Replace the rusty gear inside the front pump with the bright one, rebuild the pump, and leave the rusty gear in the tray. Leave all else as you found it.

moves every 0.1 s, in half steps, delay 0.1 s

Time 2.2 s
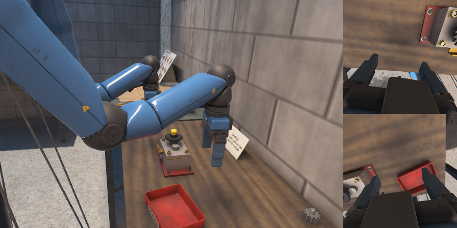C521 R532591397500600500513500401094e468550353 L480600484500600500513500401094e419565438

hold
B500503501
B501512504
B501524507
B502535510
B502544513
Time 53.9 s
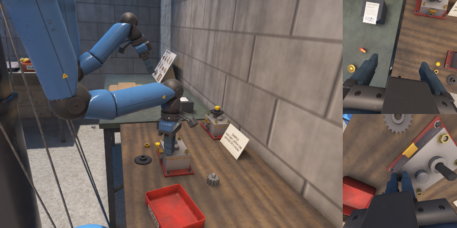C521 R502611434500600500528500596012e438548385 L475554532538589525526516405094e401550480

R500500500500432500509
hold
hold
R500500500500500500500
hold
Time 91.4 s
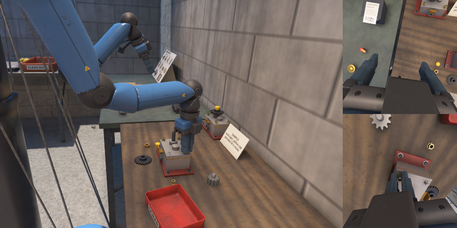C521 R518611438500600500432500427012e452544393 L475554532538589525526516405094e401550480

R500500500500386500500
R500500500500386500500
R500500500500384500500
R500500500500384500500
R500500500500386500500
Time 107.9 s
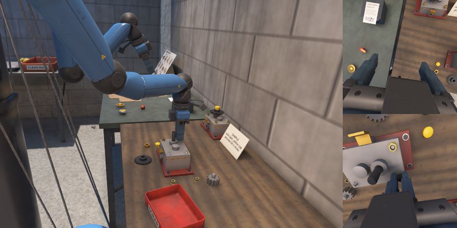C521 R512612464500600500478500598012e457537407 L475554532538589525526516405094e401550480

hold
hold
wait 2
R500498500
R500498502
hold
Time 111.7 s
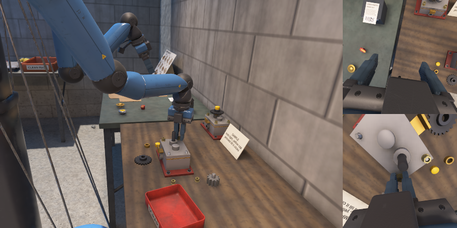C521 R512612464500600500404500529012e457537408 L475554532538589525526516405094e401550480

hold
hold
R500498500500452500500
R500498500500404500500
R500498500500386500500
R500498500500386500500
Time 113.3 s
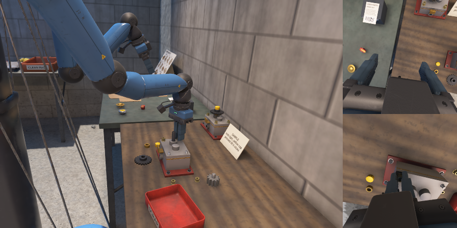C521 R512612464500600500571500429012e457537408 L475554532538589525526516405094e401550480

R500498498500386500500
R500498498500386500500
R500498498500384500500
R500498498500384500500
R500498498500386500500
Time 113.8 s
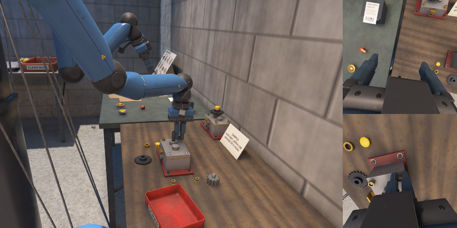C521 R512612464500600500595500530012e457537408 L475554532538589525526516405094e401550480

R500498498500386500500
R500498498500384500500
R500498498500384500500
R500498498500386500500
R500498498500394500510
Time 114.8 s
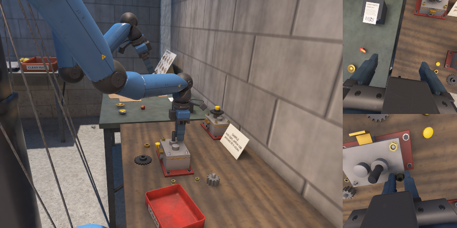C521 R512611464500600500477500597021e457537408 L475554532538589525526516405094e401550480

hold
hold
hold
R498500500500548500500
R498500500500598500500
R500500500500614500500
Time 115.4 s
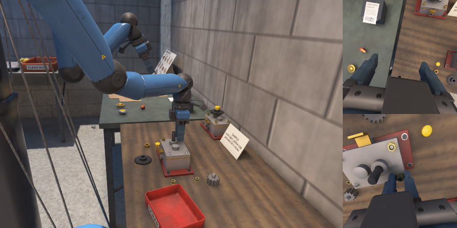C521 R512612464500600500492500600021e457537407 L475554532538589525526516405094e401550480

R500498502500614500500
R500498502500614500500
R500500500500614500500
R500500498500614500500
R500500500500616500500
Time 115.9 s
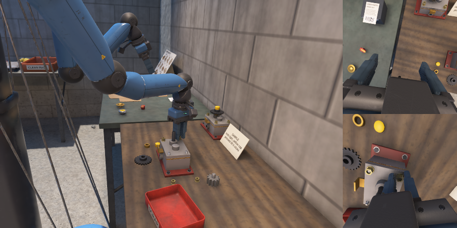C521 R512612464500600500584500554021e457537407 L475554532538589525526516405094e401550480

R500500500500616500500
R500498500500614500500
R500498500500614500500
R500500500500614500500
R500500500500616500500
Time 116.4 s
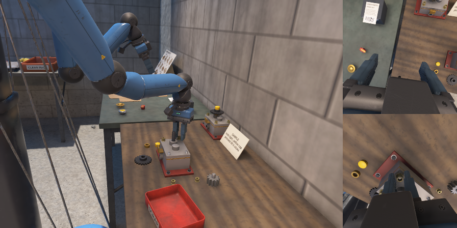C521 R512611464500600500587500450021e457537407 L475554532538589525526516405094e401550480

R500500500500616500500
R498500500500614500500
R498500500500614500500
R500498500500614500500
R500498500500616500500
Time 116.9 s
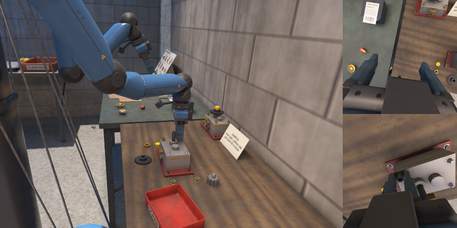C521 R512612464500600500496500400021e457537408 L475554532538589525526516405094e401550480

R500500500500616500500
R500500500500614500500
R500500500500614498500
R499500498500614498500
R499500498502614500500
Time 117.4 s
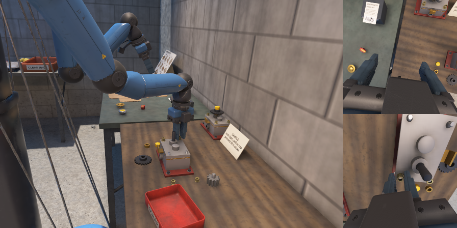C521 R512612464500600499409500458021e457537408 L475554532538589525526516405094e401550480

R500498500502608500479
R500498500500568500500
hold
hold
R500500502500500500500
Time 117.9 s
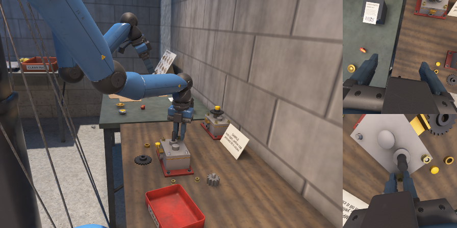C521 R512611464500600500404500529012e457537407 L475554532538589525526516405094e401550480

hold
hold
hold
R500500500500452500500
R500500500500402500500
R500500502500386500500
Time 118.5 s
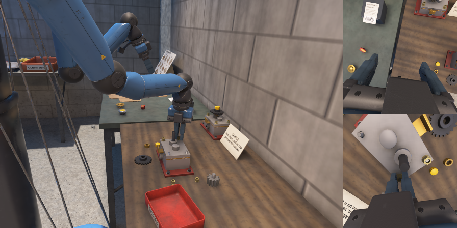C521 R512611464500600500401500515012e457537408 L475554532538589525526516405094e401550480

R500500502500386500500
R500500502500386500500
R500500502500384500500
R498500501500384500500
R498500500500386500500
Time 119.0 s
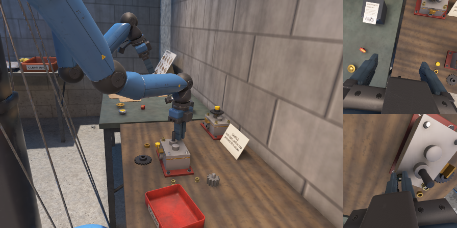C521 R512611464500600500440500420012e457537408 L475554532538589525526516405094e401550480

R498500500500386500500
R498500500500386500500
R498500500500384500500
R498500500500384500500
R498500500500386500500
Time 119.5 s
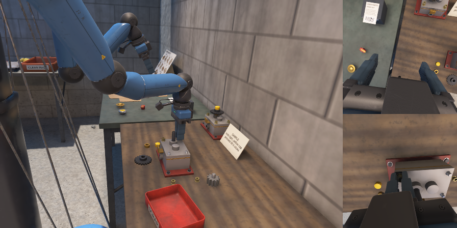C521 R512611464500600500544500410012e457537407 L475554532538589525526516405094e401550480

R498500500498386500500
R499500498498386500500
R499500498500384500500
R499500498500384500500
R500500498500386500500
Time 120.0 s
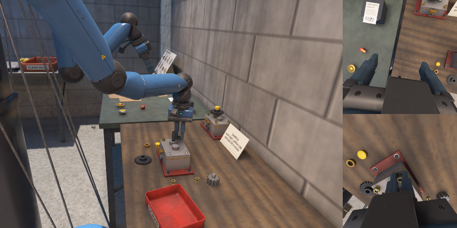C521 R512611464500600500600500497012e457537408 L475554532538589525526516405094e401550480

R500500498500386500500
R500500498498384500500
R500500498498384500500
R500500498500386500500
R500500498500386500500
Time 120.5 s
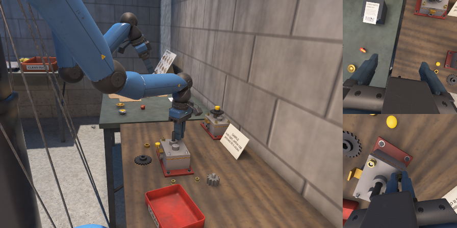C521 R511611464500600500548500587012e457537408 L475554532538589525526516405094e401550480

R502500499500392500510
R502500500500434500509
R502500500500476500500
R502500500500496500500
hold
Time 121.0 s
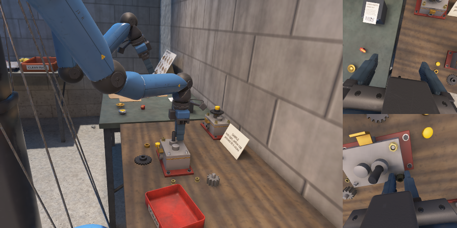C521 R512611464500600500477500597022e457537408 L475554532538589525526516405094e401550480

hold
hold
hold
hold
hold
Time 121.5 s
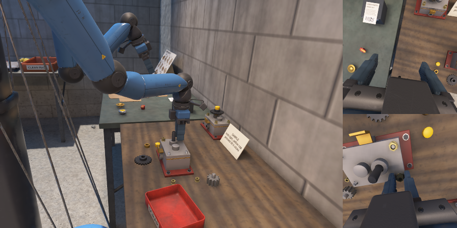C521 R512611464500600500478500597021e457537408 L475554532538589525526516405094e401550480

R500500500500548500500
R500500500500596500500
R498498500500614500500
R498498500500616500500
R500500500500616500500
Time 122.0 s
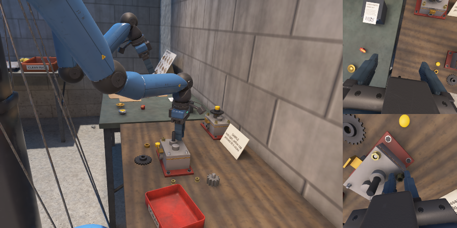C521 R512611464500600500544500590021e457537408 L475554532538589525526516405094e401550480

R500500500500614500500
R500500498500614500500
R500500498500616500500
R500498500500616500500
R500498500500614500500
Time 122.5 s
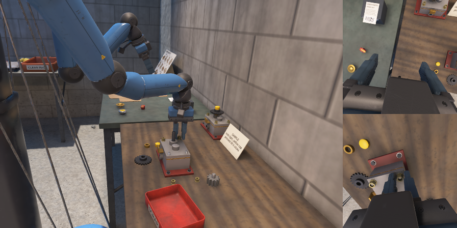C521 R512611464500600500600500502021e457537407 L475554532538589525526516405094e401550480

R500500500500614500500
R500500500500614500500
R500498500500614500500
R500498500500616500500
R500500500500616500500
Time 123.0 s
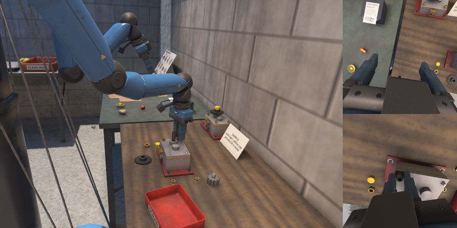C521 R512611464500600500548500412021e457537407 L475554532538589525526516405094e401550480

R498500500500616500500
R498500500500614500500
R500500500500614500500
R500500500500614500500
R500500500500616500500
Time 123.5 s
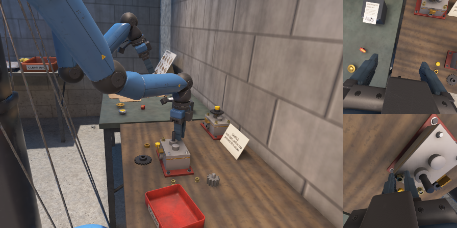C521 R512611464500600500445500417021e457537408 L475554532538589525526516405094e401550480

R500500500500616500500
R500498500500614498500
R500498500500614498500
R498500500500606500479
R500500500500566500500
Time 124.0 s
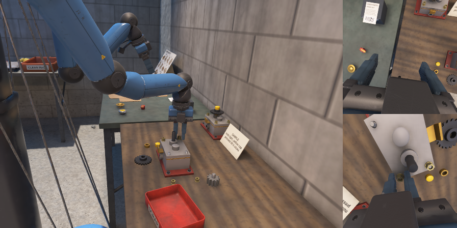C521 R512611464500600500401500510021e457537408 L475554532538589525526516405094e401550480

R500500500500524500500
hold
hold
hold
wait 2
R500498500500452500500
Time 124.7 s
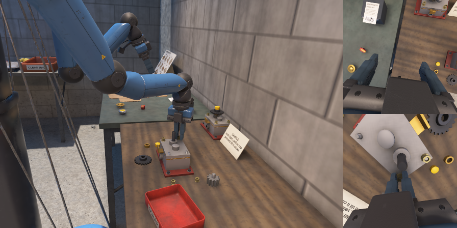C521 R512611464500600500404500529012e457537408 L475554532538589525526516405094e401550480

R500498500500402500500
R500498500500386500500
R500498500500386500500
R500498500500386500500
R500498500500386500500
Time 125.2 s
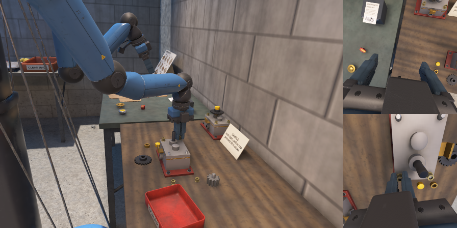C521 R512611464500600500412500452012e457537408 L475554532538589525526516405094e401550480

R500498500500384500500
R500498500500384500500
R500498500500386500500
R500498500500386500500
R500498500498384500500
